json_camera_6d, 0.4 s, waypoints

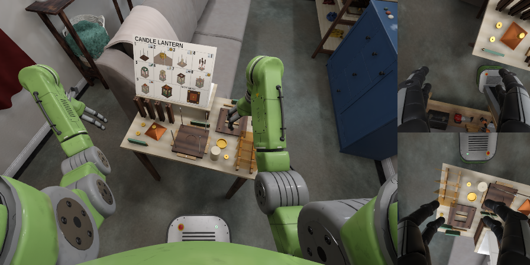R 176 -34 688, 0 51 86, -100 1 0, 84, tips 18 -53 147, 18 47 147, -18 47 147, -18 -47 147. L -480 -35 750, 0 50 86, 100 0 0, 126, tips 18 74 147, 18 -74 147, -18 -74 147, -18 74 147. Base. Camera 1677, 0 -50 -87
{"right": {"position": [0.176, -0.034, 0.688], "rotation": [0.012, 0.863, -0.506, -1.000, 0.012, -0.005], "gripper": 0.084, "thumb": [0.018, -0.053, 0.147], "index": [0.018, 0.047, 0.147], "middle": [-0.018, 0.047, 0.147], "ring": [-0.018, -0.047, 0.147]}, "left": {"position": [-0.480, -0.035, 0.750], "rotation": [-0.003, -0.865, 0.502, 1.000, -0.003, 0.002], "gripper": 0.126, "thumb": [0.018, 0.074, 0.147], "index": [0.018, -0.074, 0.147], "middle": [-0.018, -0.074, 0.147], "ring": [-0.018, 0.074, 0.147]}, "base": [0.000, 0.000, 0.000]}

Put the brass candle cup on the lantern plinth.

{"right": {"position": [0.129, -0.098, 0.685], "rotation": [0.021, 0.866, -0.499, -1.000, 0.020, -0.008], "gripper": 0.062, "thumb": [0.018, -0.039, 0.147], "index": [0.018, 0.037, 0.147], "middle": [-0.018, 0.037, 0.147], "ring": [-0.018, -0.037, 0.147]}, "left": {"position": [-0.481, -0.035, 0.750], "rotation": [-0.004, -0.865, 0.502, 1.000, -0.003, 0.002], "gripper": 0.126, "thumb": [0.018, 0.074, 0.147], "index": [0.018, -0.074, 0.147], "middle": [-0.018, -0.074, 0.147], "ring": [-0.018, 0.074, 0.147]}, "base": [0.000, 0.000, 0.000]}
